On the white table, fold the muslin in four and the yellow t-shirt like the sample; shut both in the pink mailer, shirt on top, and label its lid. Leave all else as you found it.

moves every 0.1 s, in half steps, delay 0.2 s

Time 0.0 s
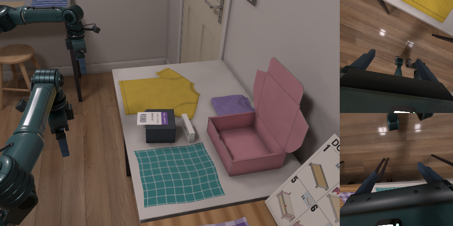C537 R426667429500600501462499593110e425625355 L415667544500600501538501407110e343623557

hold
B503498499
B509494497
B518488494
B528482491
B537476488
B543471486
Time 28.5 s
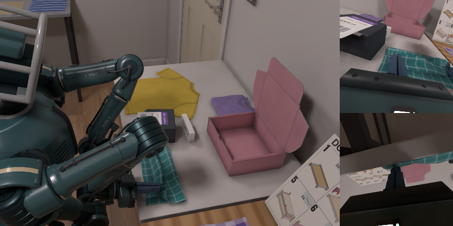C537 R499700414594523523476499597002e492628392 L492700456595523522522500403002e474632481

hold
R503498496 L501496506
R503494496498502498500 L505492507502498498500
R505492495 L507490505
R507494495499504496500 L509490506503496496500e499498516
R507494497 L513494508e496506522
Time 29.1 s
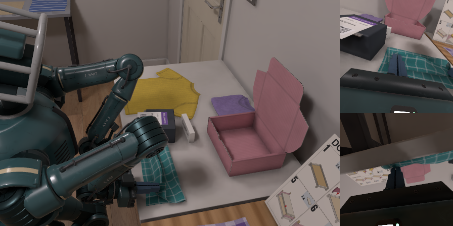C537 R499699414594523523476499597002e492627392 L492699456595523522522500403002e474631481

R507496497499502496500 L515498509503496496500e498508522
R509498497498502498500 L515498509e497508520
R509502497 L513500508502498498500e497508520
R507504497 L512502510e495510519
R507504495 L511502508502498498500e497510520
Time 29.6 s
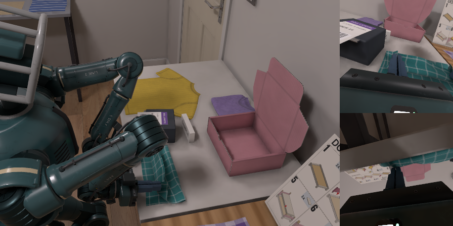C537 R501698414595521523477500597002e492626392 L496698457595520523524500403002e473632485

Le498508514
hold
L501500506
hold
R503500496
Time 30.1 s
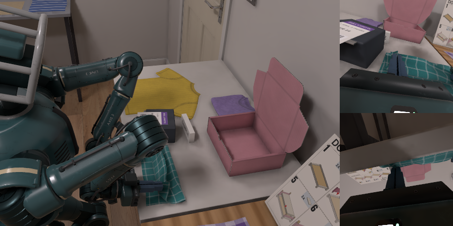C537 R502699415595521523477500597002e492626392 L498698457595519523523500403002e473634489

R507496497497502504500 L503496507501498504500
R512488498497504508500 L507490507501498508500e489488531
R518482499496504513500 L511484508498498512500e481484554
R522478502493502515500 L516482511497498516500e473482564
R526476504493502517500 L520478514497498518500e467478565
R530472505495502519500 L524474514497498518500e464468557
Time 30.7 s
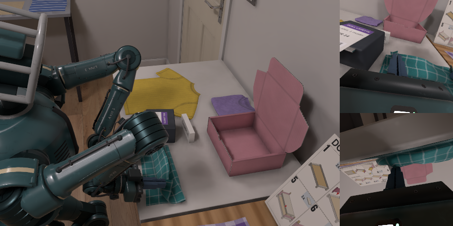C537 R505696416594528522478500597002e492620388 L500696458594526523523500403002e471632494

R532470505495502517500 L526472515497498518500e464458545
R534468506495502515500 L528468515497500518500e461454538
R537468508496502512500 L530466515498500514500e464458532
R539468509497500508500 L534466516498498510500e467466525
R537470506497500506500 L534470516499498508500e472472520
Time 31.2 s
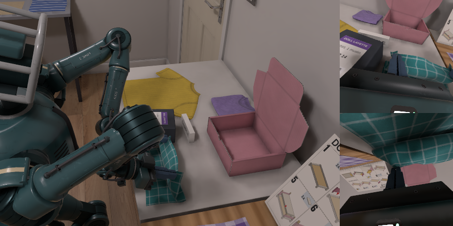C537 R513688418589542520478500598002e490605373 L506688460589541521523500403002e462622507

R535474506497502506500 L532470516499498506500
R532478505497502506500 L528474515501498504500
R524484504 L522480514501498504500
R510494500 L509494510
R497506495 L495506505
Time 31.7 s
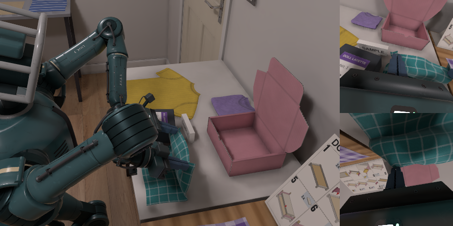C537 R522681421586547520477500597002e486598364 L515681463586547521523500403002e455615513

R489514492 L487514504
R487518492 L486518502
R485520491 L484520501502500498500
R481524491498502498500 L482522501
R479524492 L480524501502498498500e514514490
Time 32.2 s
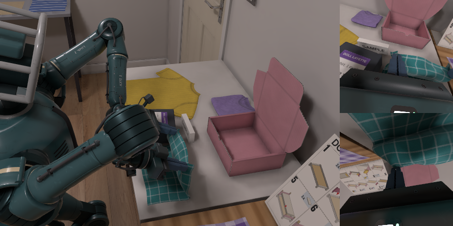C537 R519683421586547520477500597002e487599365 L512683463586547521523500403002e455616513

R479524490498502498500 L478524500e514514488
R481524491501502496500 L480522501503498496500e516518489
R479524492501500492500 L478524500503498492500e520524487
R479524492500500488500 L478524500504498488500
R481522491500502488500 L480522501504498487500
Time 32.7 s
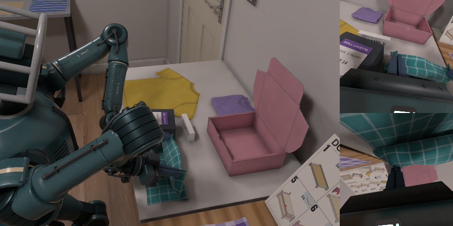C537 R513690420588543521477500597001e490605373 L506690461588543521523500403002e460621510

R483520491502502488500 L482520501504498487500
R483520491502502486500 L482520501506498489500
R483518491502502486500 L484518501506498489500
R485516493502502488500 L484516501504498488500e516540490
R487514494500500490500 L486514502504498490500e510542500
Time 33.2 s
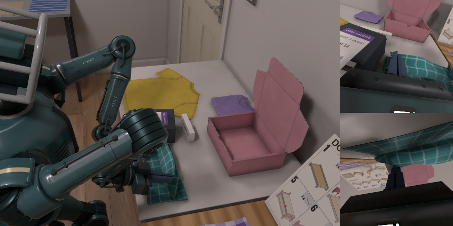C537 R509695419592533521477500597002e492613381 L502695461592534522523500403002e465629506

R489514494500500490500 L488514502504498490500e508542501
R491510494501502492500 L491510503503498492500e504536501
R493508495501502494500 L491508503503498494500e502530500
L495504503503498496500e499522504
R499502496 Le500510502
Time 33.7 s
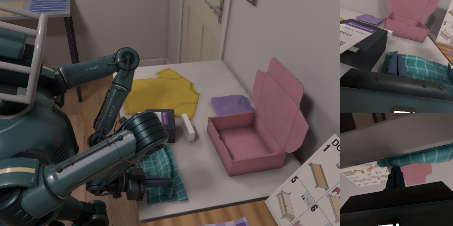C537 R506698418594525522477500597001e492621389 L499698460594526522523500403002e468639504

hold
hold
R497504495 L495504503
R493506495 L489506502e497522504
R491508492 L488508500e496530510
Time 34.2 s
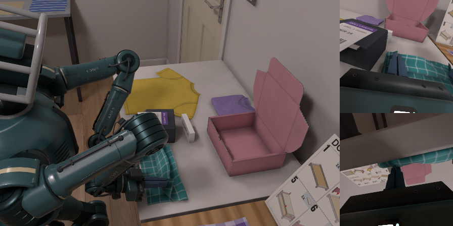C537 R505698418594525522477500597001e492623390 L499698460594524522523500403002e468641504

R491508494 L488508500e496530510
R489508494498502498500 L490508500500498498500
R489508494498502498510 L488508500500498498510e494534511
R491506494500500500509 L488508500500498500509e483548528
R491506494500500500513 L489504502500498500513e472560536
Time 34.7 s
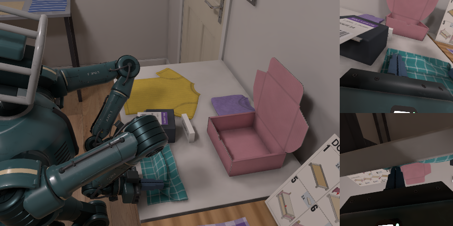C537 R502700417595524522477500597001e492626392 L496700459595524522523500403002e467647505

R490502496 L490502500502500500500e472552532
R490500496500500502508 L490500500502500500507e478540525
R491500494 L490500500500500502500e481530519
R491500494500500502506 L490500500500500502506e481528517
R491500494 L491498503e481524517
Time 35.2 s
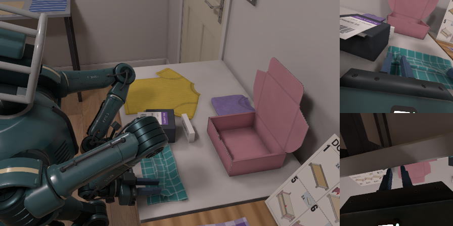C537 R500701416594525522477500597023e492628393 L492701459594525523524501403024e461661513

R491498492 L491498503e482524513
hold
L498500502
hold
L500500500
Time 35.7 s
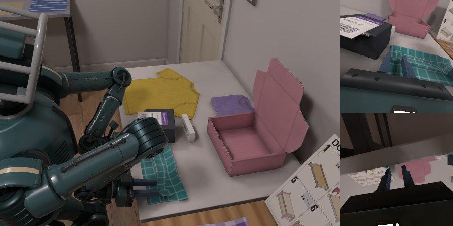C537 R498701414594525522478500597030e492629393 L491701459594525523524501403030e457665516

hold
hold
L500500498
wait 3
R504494501497500508503 L504492499497500508503
R508486501496500513507 L509484497496500513506
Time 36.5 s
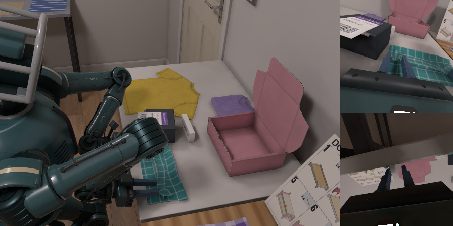C537 R498701414594525522478500597030e492629393 L491701459594525523524501403030e457665515

R512478502497500516500 L512478498495500515500
R513478504497502520505 L512478498495502519504
R515480505494500523500 L514480498494502523500
R517484505494500525503 L516482501492500525500
R517492505493500527500 L518490499492500525500
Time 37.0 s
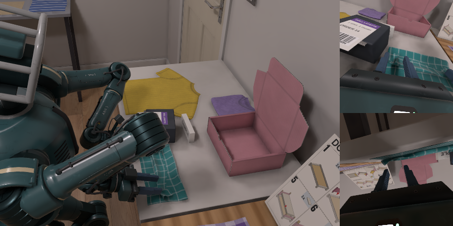C537 R500697415591537521478500598042e493618385 L493697459590537522523500403040e456661519

R519496505493500529503 L520496499493502527504e491472515
R523500506493500531500 L520500499493502529500e494468511
R525500508493500531503 L522500502493500531503
R525500508493500531500 L522500502492500533500
R523500508492500533503 L520500501490500533500
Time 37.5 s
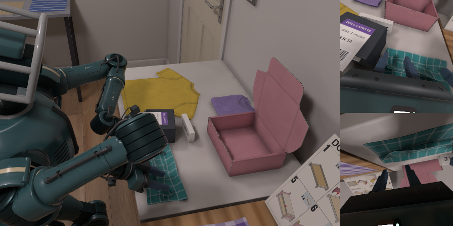C537 R505695417578560518477501597048e491605367 L498694459578559518523500403044e454654523

R521500508492500533500e499498455 L516500501490500533500
R517500507493500531500e509512457 L514500500492500533503
R513502504493500531500e508514467 L512500498493500531500
R510504502493500531500 L509502497491500529500
R506506503493500527500 L504506499491502527500
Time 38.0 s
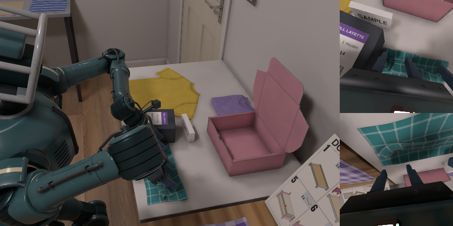C537 R512694419555583513477500597053e491604352 L503694459554583513523500403050e454649523

R504510503494500525503 L504510499494502525500
R504514501494500523500 L504514499494500523500
R504516499494500521500 L502516498494500521500
R502516500495500517500 L500514498495500517500
R500512500498500514500 L500512500498500514500
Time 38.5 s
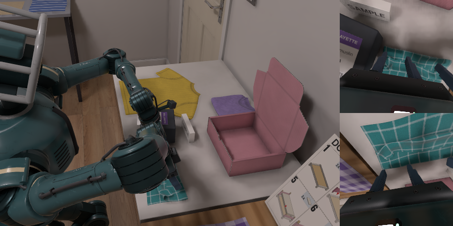C537 R513696419535593508477500597056e492607351 L505696458535593508523499403050e455649522

R498506500499500508500 L500506500499500508500
L500502500
hold
hold
hold
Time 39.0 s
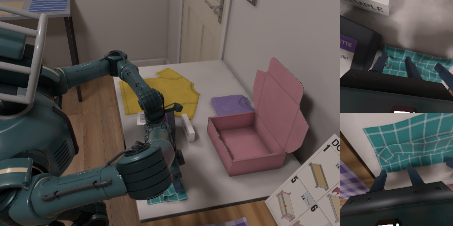C537 R513699419525597506477500597056e494610350 L505699458525597505523500403050e456650521

hold
L500500502
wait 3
R502504500500500502497 L500504498500500502500
R500508500497500504495 L500508498499500504497
R500512500497500504500 L501512496499500504500
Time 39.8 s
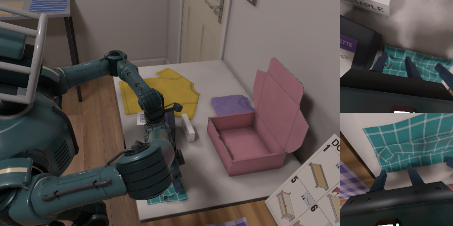C537 R513699419525597506477500597053e494611350 L505699458525597505523500403050e456650521

R498512500499500504496 L501512496499500504500
R498512500499500506500 L499512496499500506500
R498512500499500506497 L497512495499500506500
R496512499499500506500 L496512497499500506500
R494510499499500508500 L496510497499500506497e502496498
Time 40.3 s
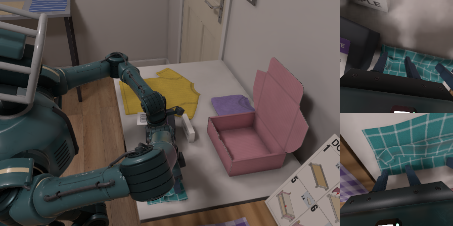C537 R513702419520598504477500597045e496613351 L505702457520598505523500403047e457652520

R490510498 L490510496499500506500
R485510495 L485508495
R481508495 L480506497500500500500
R479502494e495488503 L478504496
R479500494 L478502496
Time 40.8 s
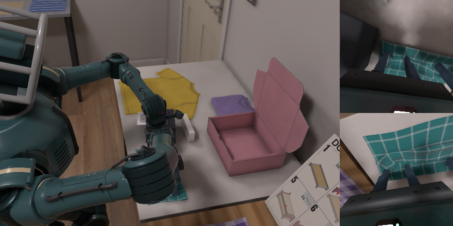C537 R510705419517599504477500597044e496614351 L502705456517599504523500403044e457652520

R479500494 L480500497
R481500495 L481500495
R481500495 L481498495
R481500495 L481500495
R481500495 L480500497
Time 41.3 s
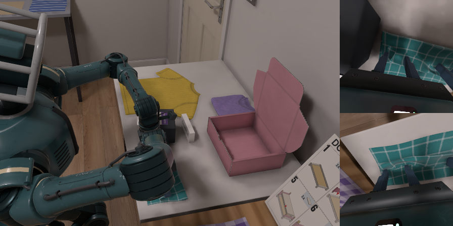C537 R505705417517598504477500597044e495612351 L497705455517598504523500403044e456652521

R483500495 L480500497
R485500495 L482500497500500500503
R485500495 L486500498
R487500496 L486500498
R488500498 L488500498500500500497
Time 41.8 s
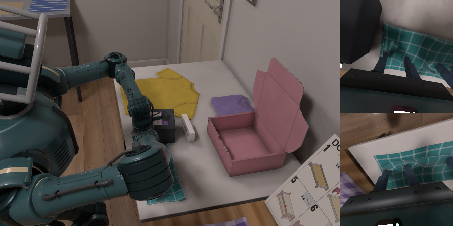C537 R500705416517599504477500597044e495611351 L492705455517598504523500403047e455653522

R490500498 L490500498
R494500499 L494500499
hold
hold
hold
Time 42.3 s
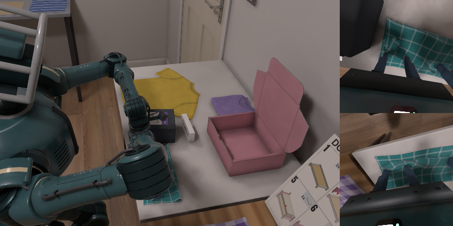C537 R497705415517598504477500597044e494610351 L489705454517598504523500403044e454653522

L500500500500500500503
hold
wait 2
R502486498500502502497 L502486502500500502497
R503472496 L503472505500500502495
R505468497 L503470505500502502500
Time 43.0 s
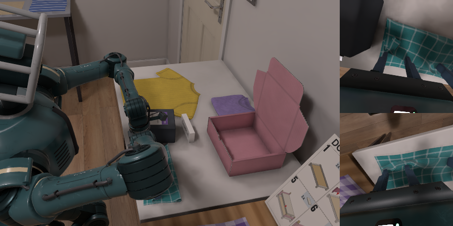C537 R497705415517599504477500597045e494611351 L489705454517598504523500403047e454653522

R505474497500502502500 L503476505499504504500
R507482497499508504500 L503482507499508504500
R507490497500514502500 L505488507502512502500
R507492497502516502500 L505490507502516502500
R507490495502518502497 L505490505502518502497
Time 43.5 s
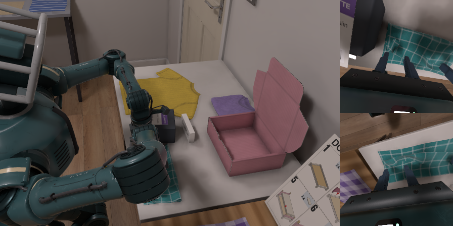C537 R499698414515599503480500598042e493608347 L490698455514599503520500402042e454650523

R507490495502520502500e494492497 L507492505502520502500
R509492495502520502500e494490499 L507492507502520502500
R509492495502522502500 L507492507501522504500
R509492495501522504500 L507492507501522504500
R509494495501524504500 L507492507502522502500
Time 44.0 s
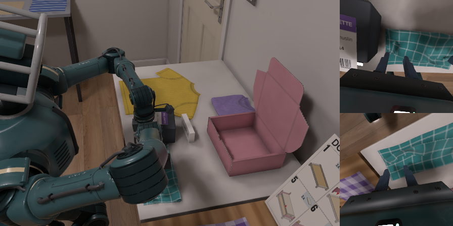C537 R501696413513599502499498600039e492607346 L492696457512599502501502400039e453648524

R509494495502524502497 L507494507502524502497
R509494495502524502500 L509494508501526504500
R509494495501524504500 L509494508501526504500
R509496495501526504500 L509496508501526504500
R509498497501528504500 L509498506501526504500
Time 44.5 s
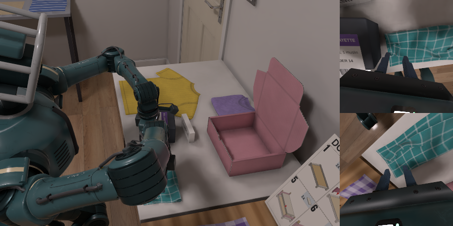C537 R503694412510599501519497598035e491606345 L494694459510600501481503402036e453647524

R509498497502528502500 L509498506502526502500e502488498
R509498497502526502496 L510498504502526502496e502490498
R508498499501526504500 L508498503501526504500
R510498502501528504500 L510498504501528504500
R510500504502528502500e499494508 L510500504502528502500
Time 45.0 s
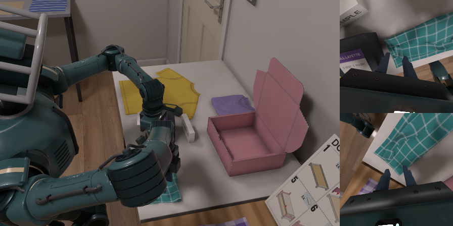C537 R505693411507600501543497590031e491607344 L496693461507600501458504409032e454646524

R508500503502526500500e498492510 L510500502500526502500
R508500503500526502500e501496508 L510502502500526502500
R510502504500528502500e501500508 L510502502500528502500
R510504504500526502500e501500508 L510504502500528502500
R510502504502526500500e501498508 L510502502500526500500
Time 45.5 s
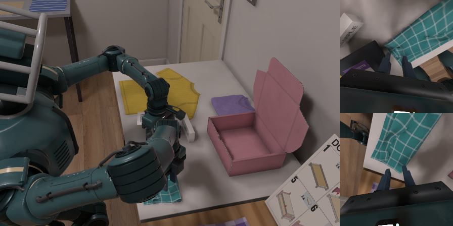C537 R507693412504600500564497577032e491606346 L499693461504600500436503423032e455646523

R510504504502526500500 L510504500500524500500
R508506503500524502497 L508506499500524502497
R507506505500522502500 L508506501500524502500
R507506505500522502500e505510505 L508506501500522502500
R505506505500522502500e511520498 L508506499502522500500
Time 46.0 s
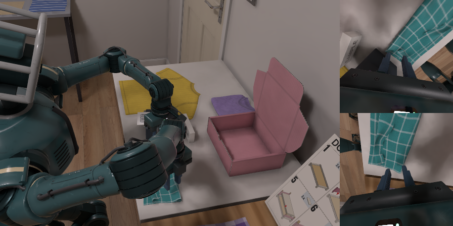C537 R510694413502600500581498559028e492606348 L501694461502600500420502441029e456647521

R506506503500522500500 L506506499502522500500
R506506503500520500500 L506506501500520502500
R503506505500518500500 L504508501500518502500
R504508503502518500500 L504506499500516500500
R504508503502518500500 L504506499500516500500
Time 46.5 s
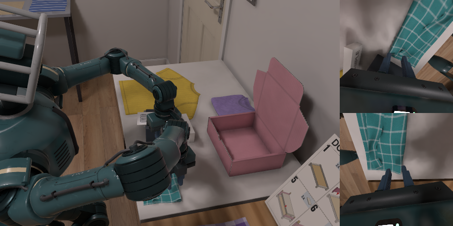C537 R512696414501600499591499542029e493609349 L503696462500600500409500458029e457647520

R502510502500516502500 L504510501500516500500
R502512502500512502500 L502514500500514500500
R502518500500512500500 L502520498500512500500
R500522500500510500500e508516501 L500522498500510500500
R500516502500506500500e508516499 L500516500500506500500
